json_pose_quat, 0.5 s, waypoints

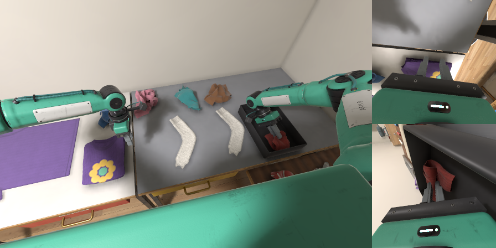R 436 -543 839, -79 -35 -50, 46 21 -86, 9. L 516 144 921, -20 -1 -98, -98 -3 20, 30. Base. Head -12 54. Camera 128 -16 1512, 57 -12 -81, -21 -98 0
{"right": {"position": [0.436, -0.543, 0.839], "rotation": [0.272, -0.472, -0.727, 0.418], "gripper": 0.009}, "left": {"position": [0.516, 0.144, 0.921], "rotation": [0.072, 0.714, -0.693, -0.070], "gripper": 0.030}, "base": [0.000, 0.000, 0.000], "head": [-0.211, 0.942]}

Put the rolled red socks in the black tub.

{"right": {"rotation": [0.273, -0.471, -0.727, 0.418], "gripper": 0.027}, "left": {"rotation": [0.075, 0.713, -0.693, -0.070]}}
